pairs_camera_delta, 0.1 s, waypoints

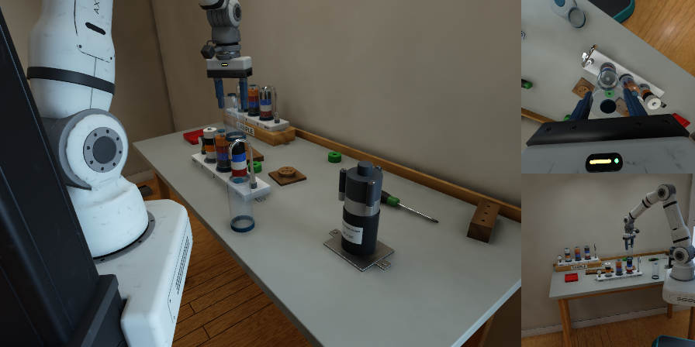R -77 -190 886, 5 90 44, -93 -11 35, 57. Base. Camera 465, -6 -90 -44

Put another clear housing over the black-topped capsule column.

position x=+2 y=+7 z=+4 rotation rx=-0.4 ry=+0.1 rz=+0.0 grip=-5 | base forward=+1 left=+0 turn_left=+0.0
